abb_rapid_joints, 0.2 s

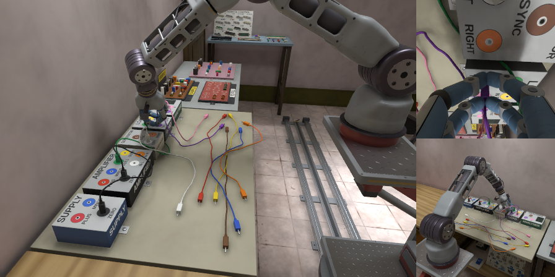R joints -3 56 76 -37 54 22, 938 -84 88, 2 -48 -88, 100 7 -1, 0, tips 18 -2 145, 18 6 146, -18 7 146, -18 -9 147. Torso joints 467. Base. Camera 659 776 514, 9 -86 -49, -99 -11 2
MoveAbsJ [-3.2,56.1,76.0,-36.6,54.3,22.4], vmax, fine, tool0;
g_MoveTo 0.0;
Set_thumb [18.4,-2.4,145.5];
Set_index [18.4,6.4,145.6];
Set_middle [-18.4,6.8,146.1];
Set_ring [-18.4,-9.0,146.8];
Set_torso [466.9];
Set_base [0.0,0.0,0.0];

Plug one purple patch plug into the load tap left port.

MoveAbsJ [-3.0,57.0,76.1,-36.6,53.2,22.6], vmax, fine, tool0;
Set_thumb [18.4,29.5,121.2];
Set_index [18.4,-37.3,108.9];
Set_middle [-18.4,-38.1,108.2];
Set_ring [-18.4,38.4,107.2];
Set_base [0.0,-0.1,0.0];
